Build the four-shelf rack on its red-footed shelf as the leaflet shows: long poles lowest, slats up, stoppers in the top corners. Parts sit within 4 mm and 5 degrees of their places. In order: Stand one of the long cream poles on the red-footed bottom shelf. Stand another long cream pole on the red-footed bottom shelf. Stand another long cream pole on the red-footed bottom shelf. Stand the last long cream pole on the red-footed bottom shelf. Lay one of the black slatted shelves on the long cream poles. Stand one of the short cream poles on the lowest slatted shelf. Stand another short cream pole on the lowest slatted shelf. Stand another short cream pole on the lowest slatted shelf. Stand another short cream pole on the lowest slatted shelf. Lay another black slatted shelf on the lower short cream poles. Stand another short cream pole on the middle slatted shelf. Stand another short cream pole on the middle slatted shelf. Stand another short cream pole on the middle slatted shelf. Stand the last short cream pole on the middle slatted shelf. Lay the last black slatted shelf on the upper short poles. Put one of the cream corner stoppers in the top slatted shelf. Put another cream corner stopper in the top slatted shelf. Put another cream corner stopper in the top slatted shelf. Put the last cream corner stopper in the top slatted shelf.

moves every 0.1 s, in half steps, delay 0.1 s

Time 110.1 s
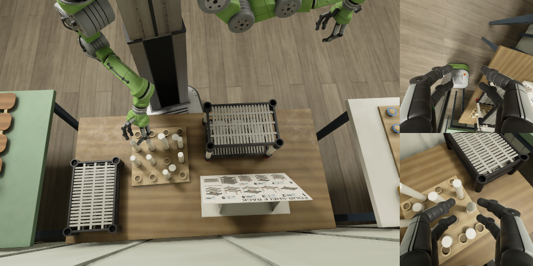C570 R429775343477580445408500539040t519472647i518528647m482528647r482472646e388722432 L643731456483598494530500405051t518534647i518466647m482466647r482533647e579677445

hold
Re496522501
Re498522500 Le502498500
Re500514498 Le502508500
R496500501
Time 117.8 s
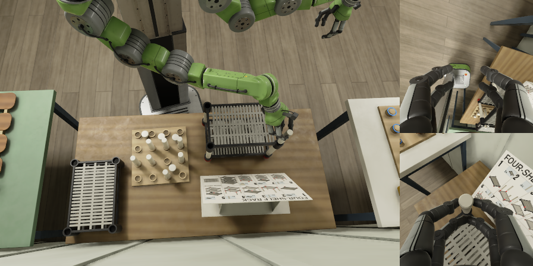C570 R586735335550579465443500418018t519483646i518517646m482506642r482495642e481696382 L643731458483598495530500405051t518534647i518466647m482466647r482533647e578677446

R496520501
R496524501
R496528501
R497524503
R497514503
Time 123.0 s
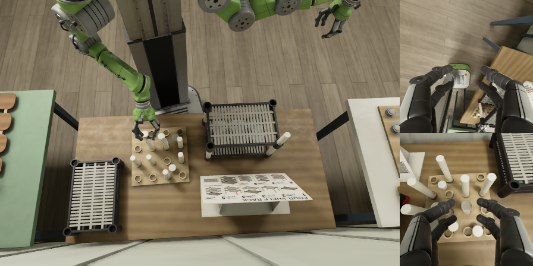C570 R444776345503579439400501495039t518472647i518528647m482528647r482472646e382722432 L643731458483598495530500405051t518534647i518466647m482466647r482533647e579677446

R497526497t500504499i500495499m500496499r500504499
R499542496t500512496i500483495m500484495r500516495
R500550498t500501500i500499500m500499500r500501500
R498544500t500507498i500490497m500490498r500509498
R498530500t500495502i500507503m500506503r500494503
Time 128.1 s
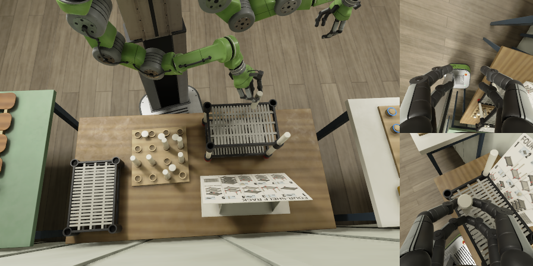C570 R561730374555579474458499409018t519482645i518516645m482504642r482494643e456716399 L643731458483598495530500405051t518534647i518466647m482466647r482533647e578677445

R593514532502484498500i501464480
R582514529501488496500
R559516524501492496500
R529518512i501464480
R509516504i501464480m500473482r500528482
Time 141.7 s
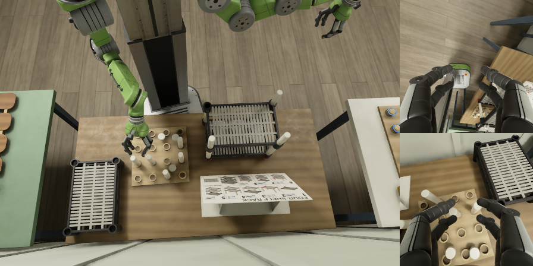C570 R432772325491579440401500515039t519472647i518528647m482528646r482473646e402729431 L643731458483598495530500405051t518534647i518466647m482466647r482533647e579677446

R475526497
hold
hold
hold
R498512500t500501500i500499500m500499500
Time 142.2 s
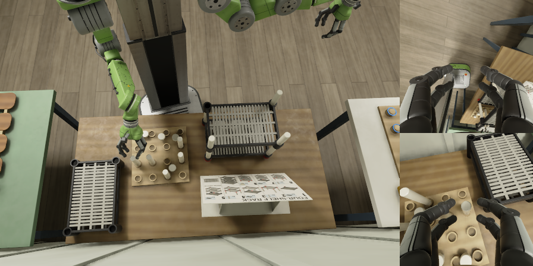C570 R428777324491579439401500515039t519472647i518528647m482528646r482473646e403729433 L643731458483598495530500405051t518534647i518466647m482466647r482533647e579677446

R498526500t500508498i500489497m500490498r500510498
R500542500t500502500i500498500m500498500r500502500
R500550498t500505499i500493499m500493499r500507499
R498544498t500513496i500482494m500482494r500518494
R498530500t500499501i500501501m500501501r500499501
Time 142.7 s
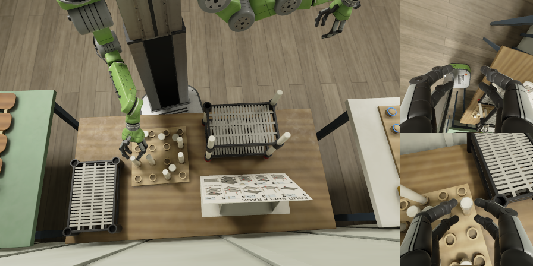C570 R428787324491579439401500515023t519480645i518519645m482519645r482481645e403730433 L643731458483598495530500405051t518534647i518466647m482466647r482533647e579677446

R498516502
R497514503t500496502i500505503m500505504r500495504
Ri500502501m500498501r500502501
hold
Rm500495500r500505500
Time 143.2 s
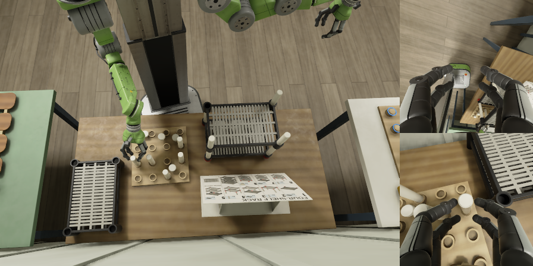C570 R428789324491579439401500515030t519477647i518523647m482519647r482481647e403730433 L643731458483598495530500405051t518534647i518466647m482466647r482533647e579677446

Rt500508498i500489497m500491497r500509497
Rt500521492i500471488m500475488r500525488
Rt500505500i500496500m500499500r500501500
R498496500t500506498i500492497m500496499r500504499
R500480500t500518492i500475488m500483491r500517491
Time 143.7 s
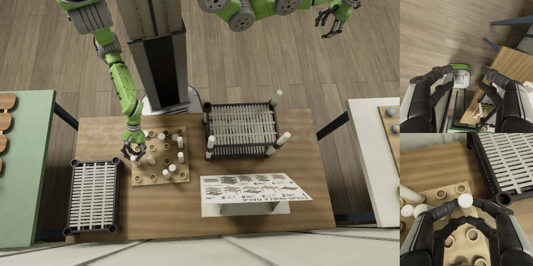C570 R428789324491579439401500515021t519481647i518518646m482508644r482492644e403730433 L643731458483598495530500405051t518534647i518466647m482466647r482533647e579677446

R500460500t500529484i500460475m500467477r500533477
R500446502t500528485i500462477m500471480r500529480
R504440509t500527487i500462479m500472482r500528482
R520436524500498500500t500526487i500463479
R538436543502496500500m500473483r500527483
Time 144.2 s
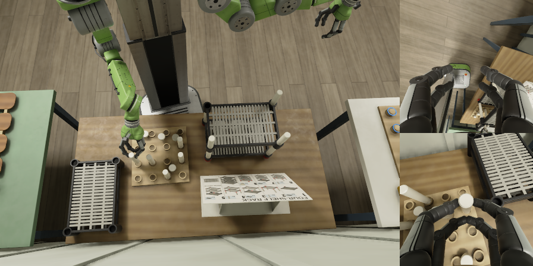C570 R430775327491579439401500514018t519483645i518517645m482505642r482495642e401728434 L643731458483598495530500405051t518534647i518466647m482466647r482533647e579677446

R553438554502492500500
R564444557500490500500t500525488i500464480
R571448558500488500500m500474484r500526484
R574450557500486500500
R576454557502484500500
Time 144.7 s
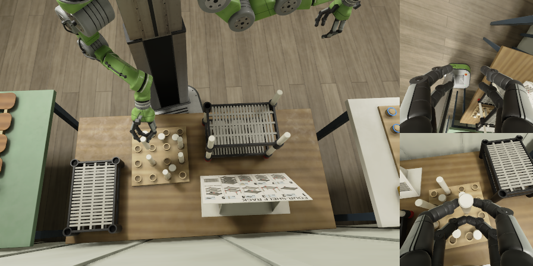C570 R447760341497579438400500505018t519483645i518517645m482505643r482495643e388724425 L643731458483598495530500405051t518534647i518466647m482466647r482533647e579676446

R579456558502482500500t500524488i500465481m500475484r500525484
R581458558502480500500
R580458556502480500500t500523489i500466482m500475485r500525485
R582460555502480500500
R582460555500482500500
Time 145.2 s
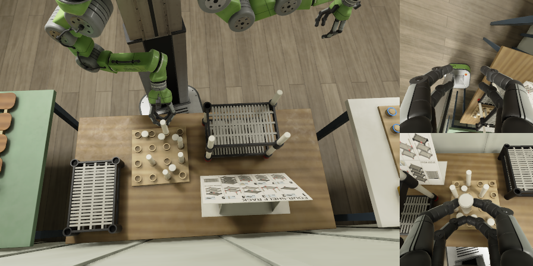C570 R466750355506579439401500490018t519483645i518517645m482505643r482495643e390724412 L643731458483598495530500405051t518534647i518466647m482466647r482533647e579677446

R584462555500482500500
R584462553502482500500
R586462552502482500500
R586464552502482500500t499522490i500467483m500476486r500524486
R586466552502484500500
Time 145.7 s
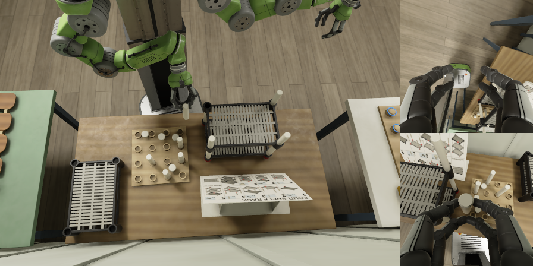C570 R489741368515579441403499474018t519483645i518517645m482505643r482495643e407723405 L643731458483598495530500405051t518534647i518466647m482466647r482533647e579677446

R585466550502486498500
R576472544502490498500
R561480535500492498500
R538496522
R517506511i500468484m500477486r500523486
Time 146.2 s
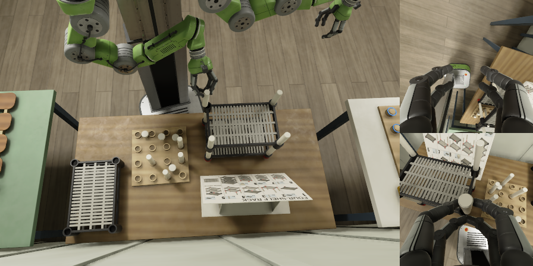C570 R509734380520579442406499466018t518483646i518517645m482505643r482495643e426719406 L644731458483598495530500405051t518534647i518466647m482466647r482533647e578677446

R502510502
R498504500
hold
hold
R500504498
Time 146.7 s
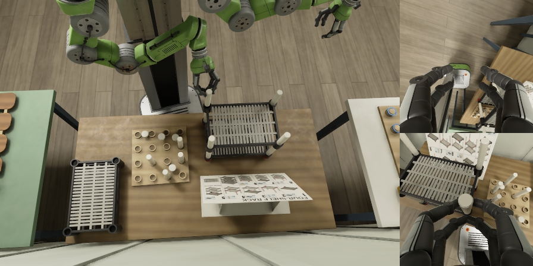C570 R510735380521579442406500465018t518483646i518517645m482505643r482495643e428720407 L643731458483598495530500405051t518534647i518466647m482466647r482533647e578677446

R500512498
R498522498
R496528499502500500500
R494528499
R494524501
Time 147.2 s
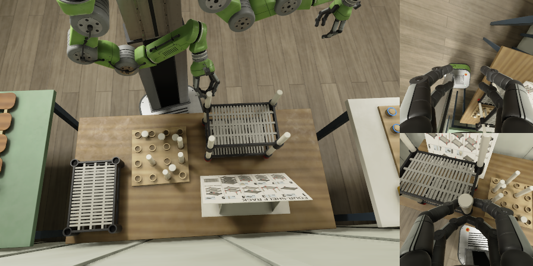C570 R510741380521579443406500465018t518483646i518517645m482505643r482495643e427722406 L643731458483598495530500405051t518534647i518466647m482466647r482533647e578677446

R496514501
hold
hold
R496502501t501516493i499475489m500483490r500517490 L498498500500498500500
Rt500506498i500491497m500494497r500506497
Rt500499500i500501500m500501500r500499500
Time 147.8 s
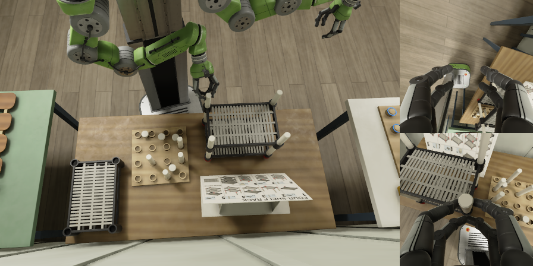C570 R510743380521579443406500465020t518482646i518517646m482506643r482494643e426723406 L644731458483598495531500405051t518534647i518466647m482466647r482533647e579676446

R498500500t499499500m500501500r500499500
Rt500499500i500502500m500501500r500499500
R498498500t500498500i500502500m500502500r500498500
R498484500t500494500i500505500m500507501r500493501
R498468500t500487500i500512500m500519502r500481502
R498458498t500483500i500516500m500525502r500475502
R498458498i500514501m500522502r500478502 L496496499
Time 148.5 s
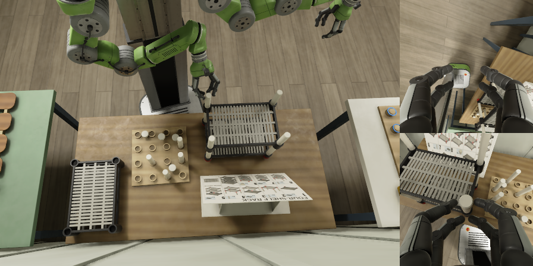C570 R510739380521579443406500465039t518472646i518526646m482518645r482482645e427721406 L644731458483598495531500405051t518534647i518466647m482466647r482533647e579676446

R498466500t500494501i500508501m500514501r500486501 L500486492500502498500
R497476503 L506474480
R487482507500506502500m500503500r500497500 L515470460501502496500
R478482513502510502500m500502500r500498500 L522472444503502493500
R473488516502512502500 L522482444503502493500
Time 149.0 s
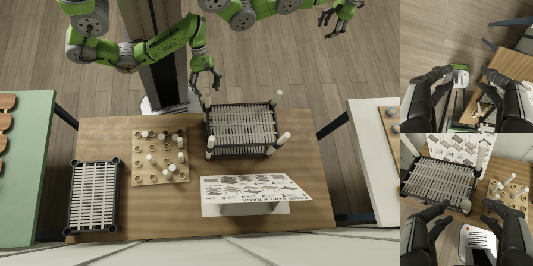C570 R509732381520580443406500467059t518462647i518537647m482536647r482464647e428718407 L645727454484599495530500405052t518534647i518466647m482466647r482533647e579674444

R475494516502512502500 L517490457503502493500
R482498510 L507496476
hold
hold
R498500500
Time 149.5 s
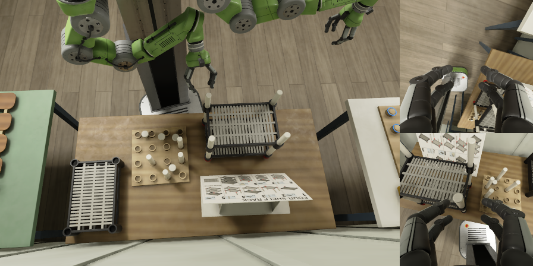C570 R504730384515581443404499473059t518463647i518537647m482537647r482463647e427714407 L650725444488599497529501404052t518534647i518466647m482466647r482533647e581674439

hold
B501499494
B502496484
B503493472
B503490461
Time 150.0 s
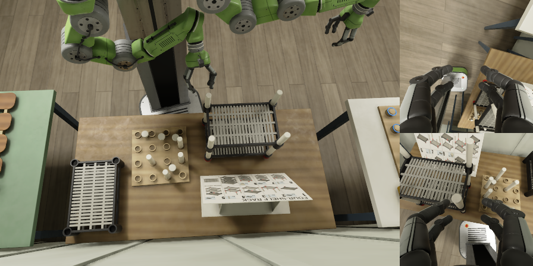C570 R502731382513581442403499476059t518463647i518537647m482537647r482463647e424715407 L649725439488599497526500403052t518534647i518466647m482466647r482533647e579674433

R495500497501500498500 B504487450
B505484440
B506483433
B506481426
B506480422
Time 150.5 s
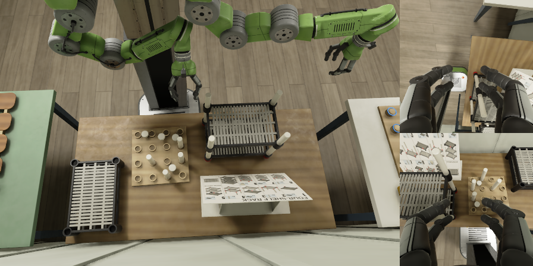C570 R483731370502581441400500496059t518463647i518537647m482537647r482463647e411715411 L638724395488599500506500400052t518534647i518466647m482466647r482533647e568674402

B506479419
R495498503 B506479419
B506478418
B506479421
B506481425
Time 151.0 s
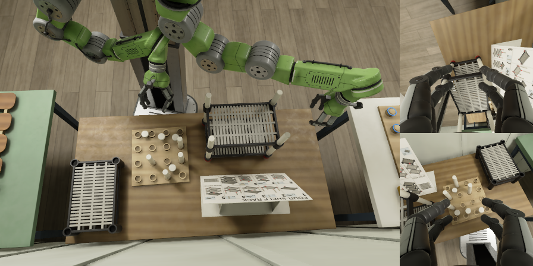C570 R456731360487581443403500523059t518463647i518537647m482537647r482463647e398715418 L612725344488599503479500402052t518534647i518466647m482466647r482533647e549674373

B505483432
B505485440
B504487449
B504489459
B503492470
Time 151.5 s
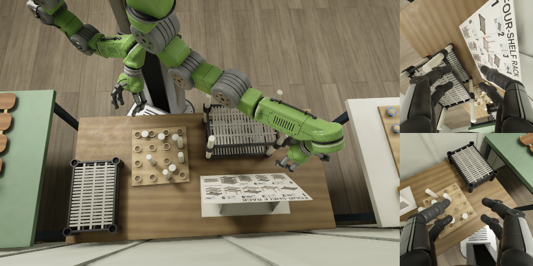C570 R430731358474581447411500545059t518463647i518537647m482537647r482463647e388715428 L578725306489599506457501410052t518534647i518466647m482466647r482533647e523674348

B502495482
hold
hold
hold
hold
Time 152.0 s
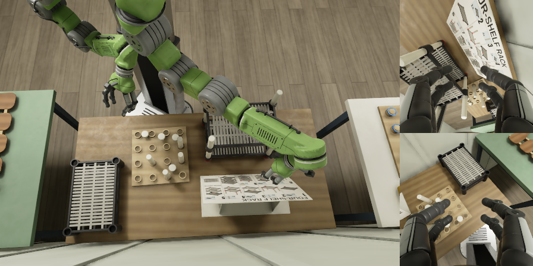C570 R423731359471581449414500550059t518463647i518537647m482537647r482463647e385715431 L568725298490599506452500412052t518534647i518466647m482466647r482533647e516674343

hold
hold
R496500502 L496498502
R499508502e504508498 L498506503e503508499
R501520503e504520498 L501520503e503520499
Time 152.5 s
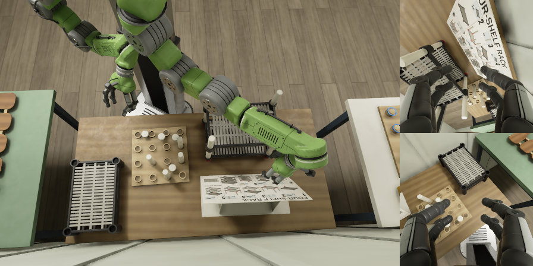C570 R423731359471581449414500550059t518463647i518537647m482537647r482463647e385715431 L568725298490599506452500412052t518534647i518466647m482466647r482533647e516675343

R501534503e503534499 L501534503e503534499
R499544502e501542498 L499542502e501544498
R497554501e500550500 L496550502e501552498
R497556501e501552498 L496554502e501554498
R499552502e503552499 L498552503e501552498
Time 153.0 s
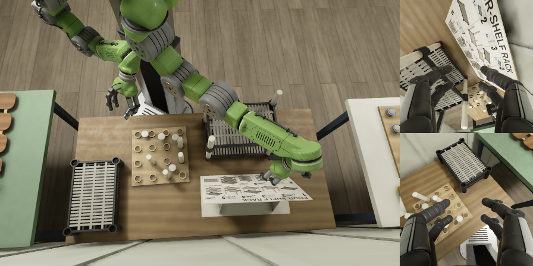C570 R423740359471581449413500550059t518463647i518537647m482537647r482463647e385724431 L568734298490599506452500412052t518534647i518466647m482466647r482533647e516684343

R499544502e504546498 L499544502e503548499
R499542502e503544499 L499542502e503546499
R499542502e501544498 L499540502e501544498
R498546503e501546498 L498544503e501546498
R498544503e501546498 L498542503e501544498
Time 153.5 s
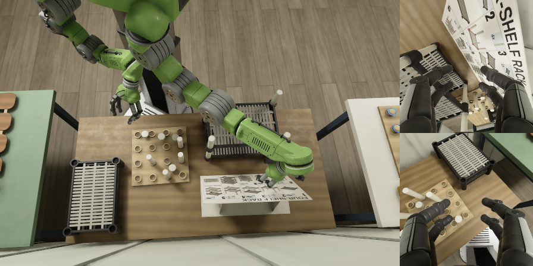C570 R423753359471581449414500550059t518463647i518537647m482537647r482463647e385736431 L568747298490599506452500412052t518534647i518466647m482466647r482533647e516696343

R499544502e503544499 L498542503e501544498
R499542502e503542499 L499540502e501542498
R499542502e501542498 L499542502e501544498
R499540502e503540499 L499538502e501542498
R499536502e504538498 L498534503e501538498
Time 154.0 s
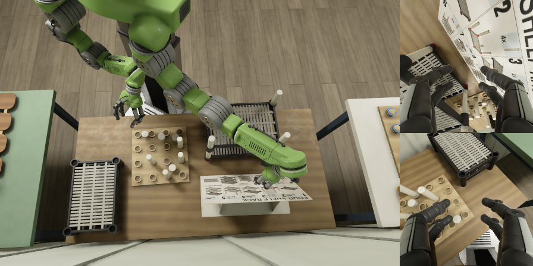C570 R423765359471581449413500550059t518463647i518537647m482537647r482463647e385748431 L568759298490599506452500412052t518534647i518466647m482466647r482533647e516708343

R499526502e505534496 L498526503e503532499
R499514502e505520496 L498514503e504520498
L499502502e501506498
Re503500499 Le503500499
hold
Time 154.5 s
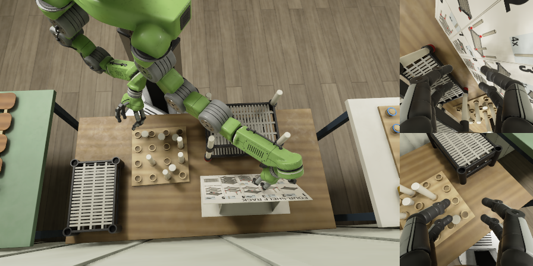C570 R423770359471581449414500550059t518463647i518537647m482537647r482463647e385755431 L568764298490599506452500412052t518534647i518466647m482466647r482533647e516714343

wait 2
E509498
E532494
E565488
E599482
E626477
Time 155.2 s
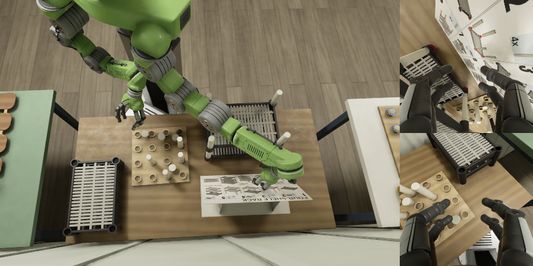C570 R423770359471581449414500550059t518463647i518537647m482537647r482463647e385755431 L568764298490599506452500412052t518534647i518466647m482466647r482533647e516715343

E641474
E641473
E626476
E598481
E562489
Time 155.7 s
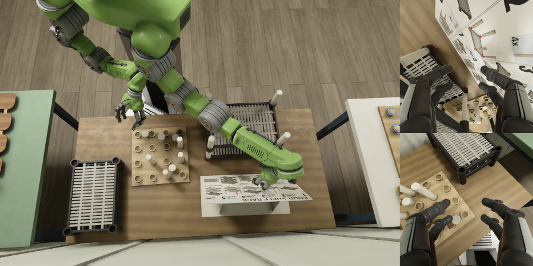C570 R423770359471581449414500550059t518463647i518537647m482537647r482463647e385755431 L568764298490599506452500412052t518534647i518466647m482466647r482533647e516715343

hold
R498500502
hold
hold
hold
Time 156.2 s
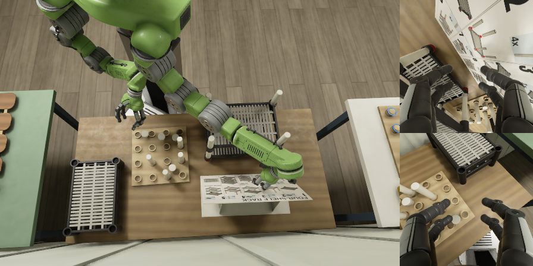C570 R423770359471581449414500550059t518463647i518537647m482537647r482463647e385755431 L568764298490599506452500412052t518534647i518466647m482466647r482533647e516715343

hold
R508504494t500503500i500497500m500498500r500502500 L498476502
R518510484t500504499i500495499m500495499r500505499 L500452500
R528520472500504500500t500511498i500485497m500485498r500515498 L506420496496502496500
R534528462502510498500t500503499i500496499m500496500r500504500 L510404492496502492500e506444494
R533534450502516498500t500499501i500502501m500502501r500498501 L518392482494504488500
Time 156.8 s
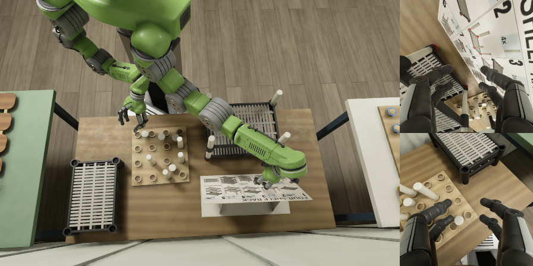C570 R427774355469581450415500552043t518470646i518529645m482529645r482471645e391756426 L569753297492600504451500413052t518534647i518466647m482466647r482533647e516705343

R527534444502520496500m500507501r500493501 L522398472492506486500
R517530440504524496500t500497501i500505501 L519410458490508482500
R503524440504526494500 L509428446488508482500
R485514444504528494500 L489450438488508482500
R471504450504528494500 L467468434488506480500
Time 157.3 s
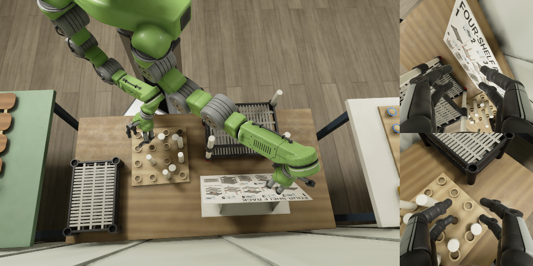C570 R432782340462584461427499569052t518466647i518534647m482534646r482466646e402755412 L574730286505600496446500416052t518534647i518466647m482466647r482533647e516695337

R463496456502528492500 L439488435486508476500
R460492465502528492500 L419500437482510474500
R456488471504530494500 L403510447482510474500
R456486475504530494500 L397512455482510476500
R456486479502528492500e490468470 L396516463482510476500
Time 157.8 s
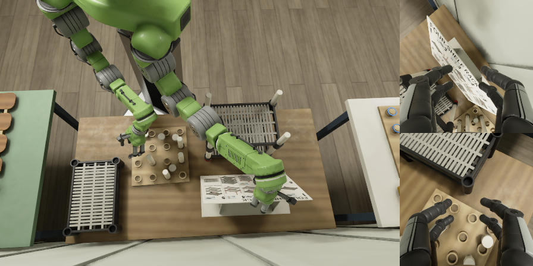C570 R422781330458587475448499585052t518466647i518534647m482534646r482466646e402749402 L556729270526595481440500420052t518534647i518466647m482466647r482533647e499714334

R456484483502528492500e486464474 L396518467482510476500
R456484487502528492500e486464474 L394518471482510478500
R456486487502528492500e486468474 L392520473482510480500
R456486489502528492500e484468476 L392520475482510482500
R454484491502528490500e482468478 L392522477484510482500
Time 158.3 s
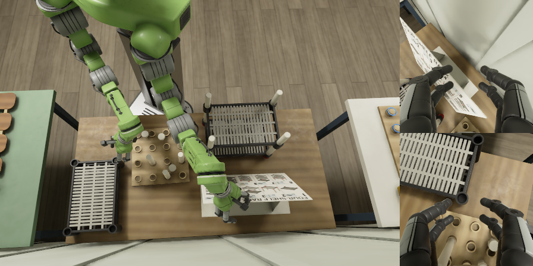C570 R410777325459591488471500596052t518466647i518534647m482534646r482466646e398741397 L528734261542583462433500426052t518534647i518466647m482466647r482533647e479735339

R454484491502528490500e480468480 L392520479486508484500
R456486493502528490500e480470480 L392520479488508486500
R456486493500528490500 L392522481490506490500
R454488495500528490500 L394524481492504494500
R454486495500528490500 L394524483
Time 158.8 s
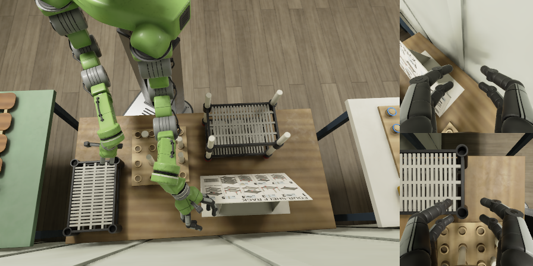C570 R399774323466594499497500600052t518466647i518534647m482534646r482466646e392734393 L500739254548572450428500431052t518534647i518466647m482466647r482533647e464746344

R454486495500528490500 L394524483500502500500
R454486497498528490500 L394524483502502502500
R452488499498528488500 L394526483502500504500
R450490499498528488500 L394528485504500504500
R448490497498526488500 L394526487
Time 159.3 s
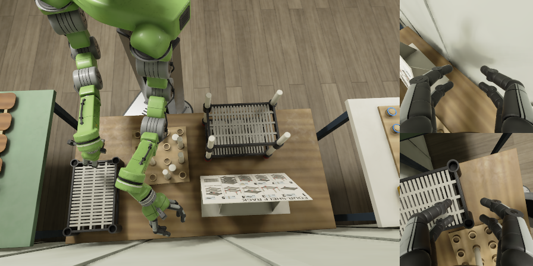C570 R387771321476597505522500597052t518466647i518534647m482534646r482466646e385732391 L472746250548572450428500431052t518534647i518466647m482466647r482533647e452746342

R448492499496526488500 L394528487502500504500
R448494501496528488500 L394532489504500506500
R446494501494528488500 L396534489
R442496499494526490500 L396536489502502504500
R438504499494526490500 L396540491502502504500
